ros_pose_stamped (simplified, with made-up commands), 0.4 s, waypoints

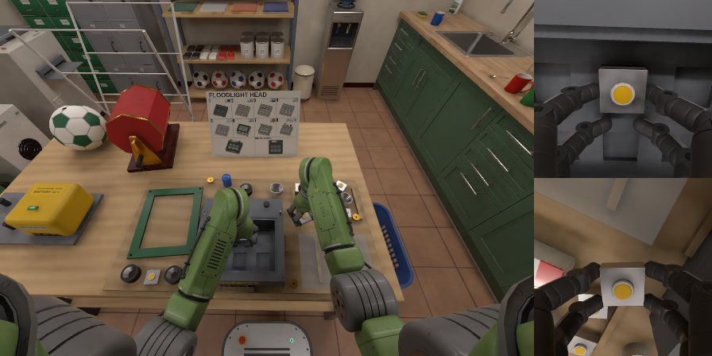R 487 -133 75, 0 0 -100, -43 91 0, 39, tips 18 -27 146, 18 27 146, -18 27 146, -18 -27 146. L 400 88 73, 6 0 -100, -1 -100 0, 39, tips 18 27 147, 18 -28 147, -18 -19 145, -18 19 145. Base. Head 0 52. Camera 108 0 780, 62 0 -79, 0 -100 0
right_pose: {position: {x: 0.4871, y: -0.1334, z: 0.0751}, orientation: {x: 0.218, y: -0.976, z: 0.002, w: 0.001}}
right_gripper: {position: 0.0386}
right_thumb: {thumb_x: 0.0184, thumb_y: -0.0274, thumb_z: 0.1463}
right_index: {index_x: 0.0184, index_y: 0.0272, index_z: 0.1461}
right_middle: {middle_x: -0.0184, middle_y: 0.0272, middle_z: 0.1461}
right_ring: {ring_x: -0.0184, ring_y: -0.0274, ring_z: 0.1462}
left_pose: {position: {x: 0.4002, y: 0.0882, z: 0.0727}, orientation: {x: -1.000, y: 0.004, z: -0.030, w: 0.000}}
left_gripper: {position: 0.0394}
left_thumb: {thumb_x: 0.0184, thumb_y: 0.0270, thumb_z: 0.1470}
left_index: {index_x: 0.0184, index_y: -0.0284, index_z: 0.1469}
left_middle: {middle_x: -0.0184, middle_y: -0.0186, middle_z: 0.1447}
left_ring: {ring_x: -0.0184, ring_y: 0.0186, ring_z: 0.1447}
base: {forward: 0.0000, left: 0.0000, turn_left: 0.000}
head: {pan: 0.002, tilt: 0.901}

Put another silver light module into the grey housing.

right_pose: {position: {x: 0.4872, y: -0.1332, z: 0.0753}, orientation: {x: 0.219, y: -0.976, z: -0.002, w: -0.002}}
right_gripper: {position: 0.0234}
right_thumb: {thumb_x: 0.0184, thumb_y: -0.0150, thumb_z: 0.1431}
right_index: {index_x: 0.0184, index_y: 0.0074, index_z: 0.1402}
right_middle: {middle_x: -0.0184, middle_y: 0.0074, middle_z: 0.1401}
right_ring: {ring_x: -0.0184, ring_y: -0.0081, ring_z: 0.1409}
left_pose: {position: {x: 0.4006, y: 0.0881, z: 0.0686}, orientation: {x: -0.999, y: 0.004, z: -0.032, w: 0.000}}
left_gripper: {position: 0.0251}
left_thumb: {thumb_x: 0.0184, thumb_y: 0.0211, thumb_z: 0.1451}
left_index: {index_x: 0.0184, index_y: -0.0214, index_z: 0.1459}
left_middle: {middle_x: -0.0184, middle_y: -0.0207, middle_z: 0.1449}
left_ring: {ring_x: -0.0184, ring_y: 0.0207, ring_z: 0.1449}
base: {forward: 0.0002, left: 0.0003, turn_left: 0.000}
